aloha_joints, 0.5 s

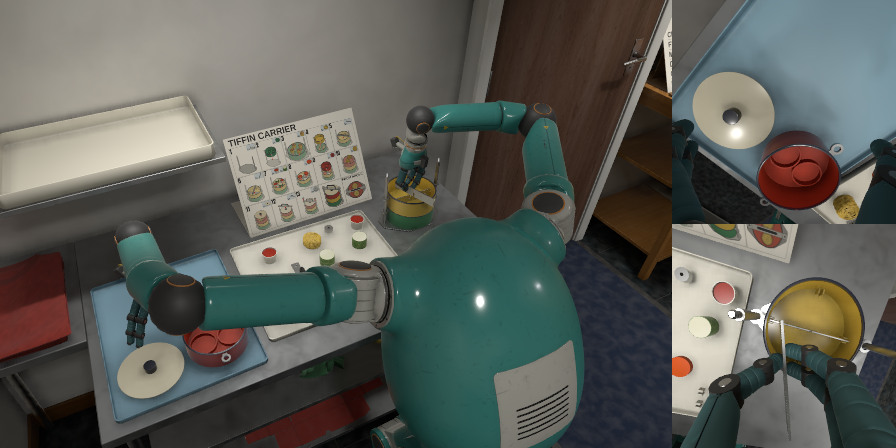R joints 112 65 -74 110 -87 89 -38, 499 -149 957, 15 -2 -99, 32 -94 7, 0, tips 0 -8 145, 12 8 146, -12 8 146. L joints 88 119 -82 96 -70 74 -48, 371 588 909, 1 -1 -100, 71 -70 1, 126, tips 0 96 131, 12 -95 133, -12 -95 133. Torso joints 412. Base. Camera -517 538 1844, 69 -31 -65, -42 -91 -1
[1.530, 2.070, -1.433, 1.673, -1.219, 1.283, -0.845, 1.00, 0.000, 0.096, 0.131, 0.012, -0.095, 0.133, -0.012, -0.095, 0.133, 1.960, 1.134, -1.284, 1.926, -1.518, 1.550, -0.668, 0.00, 0.000, -0.008, 0.145, 0.012, 0.008, 0.146, -0.012, 0.008, 0.146, 0.412, 0.000, 0.000, 0.000]

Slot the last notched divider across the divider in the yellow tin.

[1.530, 2.071, -1.432, 1.673, -1.219, 1.284, -0.846, 1.00, 0.000, 0.095, 0.132, 0.012, -0.095, 0.133, -0.012, -0.095, 0.133, 1.924, 1.121, -1.311, 1.721, -1.593, 1.534, -0.556, 0.00, 0.000, 0.000, 0.141, 0.012, 0.002, 0.144, -0.012, 0.002, 0.144, 0.412, 0.000, 0.000, -0.001]
